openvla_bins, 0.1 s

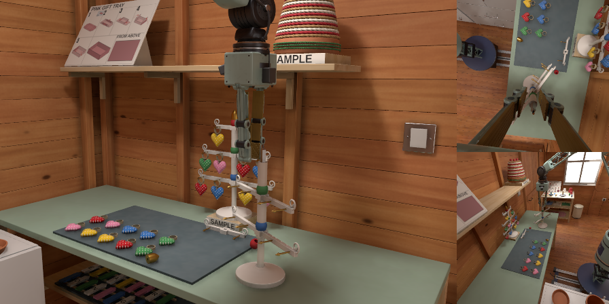R 55 -3 1051, 0 98 18, 58 -15 80, 36. Base. Camera 510, 1 -98 -17

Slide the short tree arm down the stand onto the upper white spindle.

114 128 123 127 128 126 52 128 128 128
